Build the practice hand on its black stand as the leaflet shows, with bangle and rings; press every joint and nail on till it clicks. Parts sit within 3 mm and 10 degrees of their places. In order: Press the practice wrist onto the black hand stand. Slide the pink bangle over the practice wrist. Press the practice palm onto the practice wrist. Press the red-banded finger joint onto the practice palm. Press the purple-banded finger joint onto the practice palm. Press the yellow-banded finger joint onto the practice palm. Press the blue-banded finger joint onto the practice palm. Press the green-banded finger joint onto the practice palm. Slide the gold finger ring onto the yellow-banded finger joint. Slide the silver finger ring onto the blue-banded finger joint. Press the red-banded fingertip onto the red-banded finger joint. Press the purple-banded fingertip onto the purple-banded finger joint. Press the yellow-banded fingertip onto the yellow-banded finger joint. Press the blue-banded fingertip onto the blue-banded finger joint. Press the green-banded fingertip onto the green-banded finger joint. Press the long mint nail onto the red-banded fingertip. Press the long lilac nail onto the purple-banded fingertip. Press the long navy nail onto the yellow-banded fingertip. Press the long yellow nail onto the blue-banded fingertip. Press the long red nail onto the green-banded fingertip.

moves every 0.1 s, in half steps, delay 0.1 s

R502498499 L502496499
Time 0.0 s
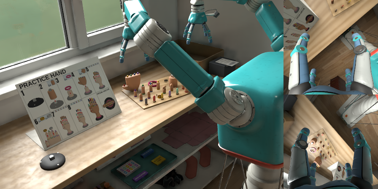C527 R557618616500600499431500427126t500427623i572500623m500572623r428500623e628579627 L484615563500600499569501573126t500573623i573500623m500427623r427500623e503576495

B505500503
L501498498 B516500511
B530501523
R494500502 B543501533
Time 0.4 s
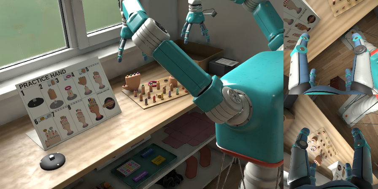C527 R552618619500600499433499426126t500427623i572500623m500572623r428500623e625579630 L480615564500600499568501574126t500573623i573500623m500427623r427500623e501576496

R494500500 B551502538
L498498501 B553503538
B551504531
R503494497 B545506519
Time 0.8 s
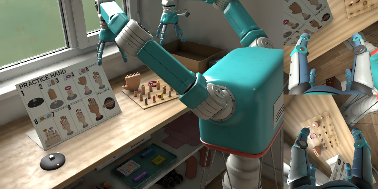C527 R522618625500600499443500418126t500427623i572500623m500572623r428500623e594579644 L457615561500600499557501582126t500573623i573500623m500427623r427500623e488576497

B532506508
R508496498 L506494498 B517507492
B506508479
R508494500 B501508475
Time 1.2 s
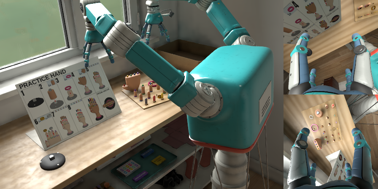C527 R509618629500600499447500415126t500427623i572500623m500572623r428500623e575579653 L446615562500600499554501584126t500573623i573500623m500427623r427500623e479576498

B500506472
L498502499 B500506462
R502498501 B500504452
L504496501 B501503443
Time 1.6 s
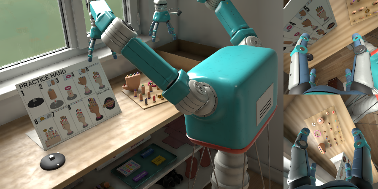C527 R519618635500600499438500422126t500427623i572500623m500572623r428500623e586579652 L450615575500600499562501578126t500573623i573500623m500427623r427500623e476576507

R502498499 L502496501 B501500437
B501499430
R504498499 L502498501 B501496426
B501493428
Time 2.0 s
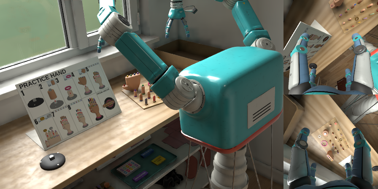C527 R539618645500600499423500436126t500427623i572500623m500572623r428500623e607579648 L459615600500600499577501564126t500573623i573500623m500427623r427500623e471576527

B501491429
B501488434
B501486440
R500498500 B501483450
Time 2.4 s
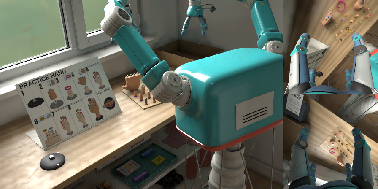C527 R561618650500600499411499454126t500427623i572500623m500572623r428500623e629579639 L474615624500600499589501546126t500573623i573500623m500427623r427500623e470576551

B502481459
L499496496 B502479467
B502478480
hold
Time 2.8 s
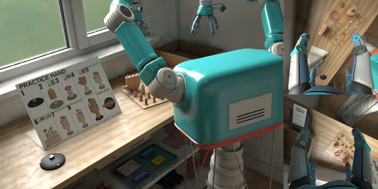C527 R573618652500600499407499463126t500427623i572500623m500572623r428500623e641579632 L483615635500600499593501537126t500573623i573500623m500427623r427500623e472576564

L501496496
R499496498
hold
hold
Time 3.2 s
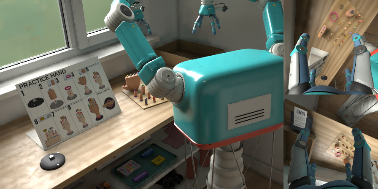C527 R574618651500600499406499465126t500427623i572500623m500572623r428500623e642579630 L484615636500600499594501535126t500573623i573500623m500427623r427500623e472576566

L499498498
hold
hold
hold
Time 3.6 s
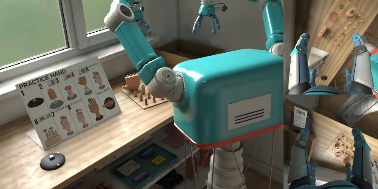C527 R574618651500600499406500465126t500427623i572500623m500572623r428500623e642579630 L484615636500600499594501535126t500573623i573500623m500427623r427500623e472576566

R504498499 L502496499t500499500i499500500m500501500r501500500 B500500500
R517498501 L506488500500506500500t500491500i491500500m500509500r509500500
R539494505 L518482499500512500500t500488500i488500500m500512500r512500500
R561498516 L532500512500522500500t500489500i489500500m500511500r511500500
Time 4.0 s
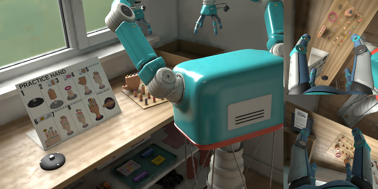C527 R577618651500600500406500465126t500427623i572500623m500572623r428500623e644579629 L486614635500600499595501532122t500568624i568500624m500432624r432500624e473576566

R579500523 L545526520500532500500t500492500i489500500m500511500r511500500
R596498522 L558542521500542500500t500494500i489500500m500511500r511500500
R600494521 L566552521502552499500t500495500i489500500m500511500r511500500
R591496520 L565560525502558499500t500495500i489500500m500511500r511500500
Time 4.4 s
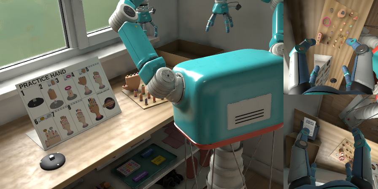C527 R595618657499600500406499465126t500427623i572500623m500572623r428500623e657581629 L496621640500600499600500506097t500557624i554500624m500446624r446500624e476578571

R578500519 L562564528500558500500t500494500i489500500m500511500r511500500
R565498515 L562564526500560500500t500492500i489500500m500511500r511500500e526528538
R553496510 L561560524502562499500t500492500i490500500m500510500r510500500e527528536
R537496506 L559560523502562499500t500491500i495500500m500505500r505500500
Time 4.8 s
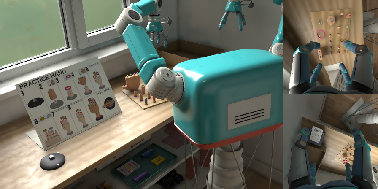C527 R611618661499600500406499465126t500427623i572500623m500572623r428500623e670585626 L510635646499600499592500461077t500549624i542500624m500458624r458500624e480584579

R522498504 L557564523500562500500t500492500i496500500m500504500r504500500
R511498501 L557566523500560500500t500497499
L554568520502556499500t500491498i483500496m500517496r517500496
R501496498 L544566516502552499500t500497500i499500500m500501500r501500500
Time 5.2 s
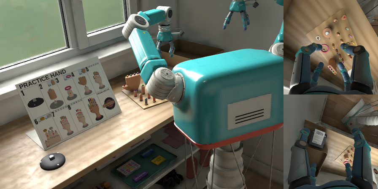C527 R615618662500600500406500465126t500427623i572500623m500572623r428500623e674586625 L522650651499600499565500424065t500541623i537500624m500463624r463500624e486593587

L535562515502544499500t500490499i489500497m500511497r511500497
L526558509500536500500t500500501i507500501m500493501r493500501
L518552505500530500500
L509542504502522499500
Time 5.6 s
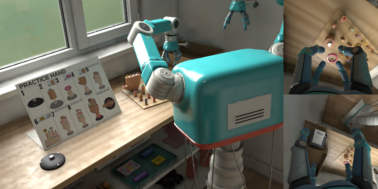C527 R615618662500600500406500465126t500427623i572500623m500572623r428500623e674586625 L529664654500600500537500407052t500534623i531500622m500469622r469500622e491602593

L504532501502514499500
L501522498e504506505
L501514498500502500500r499500500
Lm500499500
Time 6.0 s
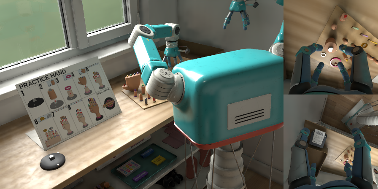C527 R615618662500600500406500465126t500427623i572500623m500572623r428500623e674586625 L530671655500600500529500404059t500537623i536500623m500464623r464500623e491606594

hold
hold
hold
hold
R501494496 L501494498
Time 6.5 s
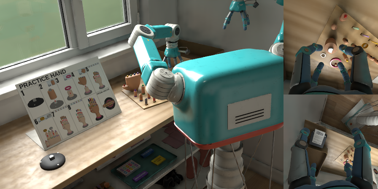C527 R615618662500600500406500465126t500427623i572500623m500572623r428500623e674586625 L530672655500600500528500404060t500537623i536500623m500463623r464500623e491606594

hold
L501494498
hold
hold
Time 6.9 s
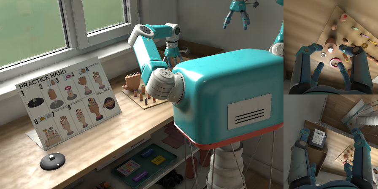C527 R615617662500600500406500465126t500427623i572500623m500572623r428500623e674586625 L530671654500600500528500404060t500537623i536500623m500463623r464500623e491606594

L500510500500504500500
L500522500500508500500
L500534500500510500500
L501540498498510501500
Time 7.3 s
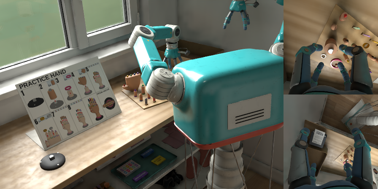C527 R615617662500600500406500465126t500427623i572500623m500572623r428500623e674586625 L530674655500600500525500403060t500537623i536500623m500463623r464500623e491607595

L501538498498508501500
L502532499
L500526500
L499520498
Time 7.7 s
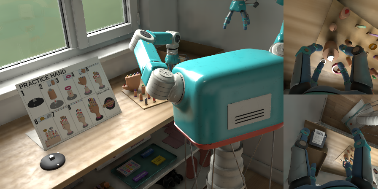C527 R615618662500600500406500465126t500427623i572500623m500572623r428500623e674586625 L530683655500600499520499402060t500537623i536500623m500463623r464500623e491612596

L499514498
L501508498
hold
hold
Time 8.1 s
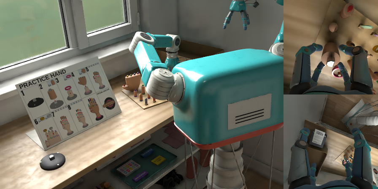C527 R615618662500600500406500465126t500427623i572500623m500572623r428500623e674586625 L530686655500600499520499402060t500537623i536500623m500463623r464500623e491614597

hold
Lt500495500i495500500m500505500r505500500
hold
L500498500t500495500
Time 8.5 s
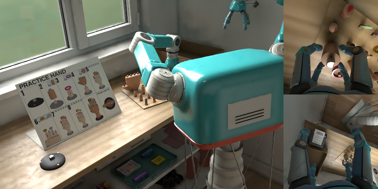C527 R615618662500600500406500465126t500427623i572500623m500572623r428500623e674586625 L531687655500600499520499402059t500536623i536500623m500464623r464500623e491614597

Lt500495500i495500500m500505500r505500500
Lt500495500i496500500m500504500r504500500
Lt500495500i496500500m500504500r504500500
Lt500499500i496500500m500504500r504500500
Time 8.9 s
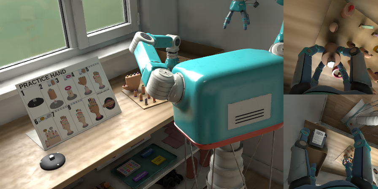C527 R615618662500600500406500465126t500427623i572500623m500572623r428500623e674586625 L530687655500600499520499402046t500530623i530500623m500470623r470500623e492615597

Li495500500m500504500r504500500
Li501500500m500505500r499500500
Lt500484494i481500492m500519492r519500492
Lt500470484i463500477m500536478r537500477
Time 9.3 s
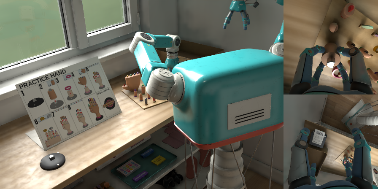C527 R615618662500600500406500465126t500427623i572500623m500572623r428500623e674586625 L530687655500600499520499402043t500529624i528500623m500473623r472500623e492615597

Lt500462474i454500461m500545462r546500462
L501492498t500464475i455500463r545500463
L501484498m500544464r545500464
L499474498t500465476i456500464
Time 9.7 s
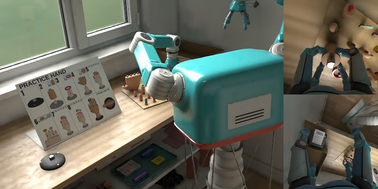C527 R615618662500600500406500465126t500427623i572500623m500572623r428500623e674586625 L531687655500600499520499402038t500526622i526500622m500475622r474500622e492615597

L499466498
L501466498
L501474498
L502484499
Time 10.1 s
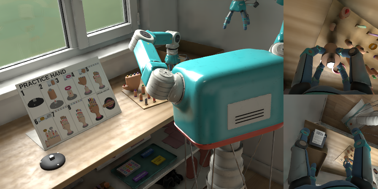C527 R615617662500600500406500465126t500427623i572500623m500572623r428500623e674586625 L530681655500600499520499402038t500526622i526500622m500475622r474500622e491612596

L500490500
hold
hold
hold
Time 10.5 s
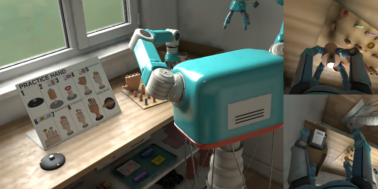C527 R615618662500600500406500465126t500427623i572500623m500572623r428500623e674586625 L530679655500600499520499402038t500526622i526500622m500475622r474500622e491611596

hold
L501498498
hold
L499498498
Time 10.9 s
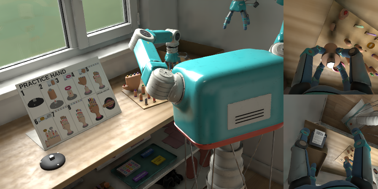C527 R615618662500600500406500465126t500427623i572500623m500572623r428500623e674586625 L530679655500600499520499402038t500526622i526500622m500475622r474500622e491611596

hold
hold
hold
L499482496502498499500
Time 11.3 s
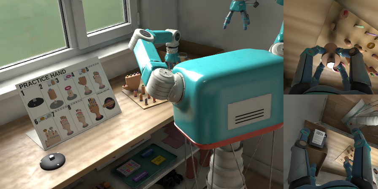C527 R615618662500600500406500465126t500427623i572500623m500572623r428500623e674586625 L530679655500600499520499402038t500526622i526500622m500475622r474500622e491611596

L495466489502494499500
L479452471500490500500
L460448453500486500500e449448467
L444456437500484500500
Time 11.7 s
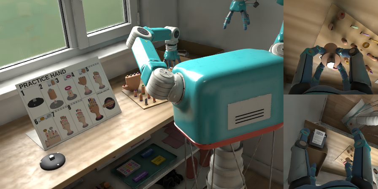C527 R615618662500600500406500465126t500427623i572500623m500572623r428500623e674586625 L528674652500600500524500403038t500526622i526500622m500475622r474500622e487606594

L436472423500482500500
L433484419500480500500
L431490420498478501500
L431494420498478501500e430476431
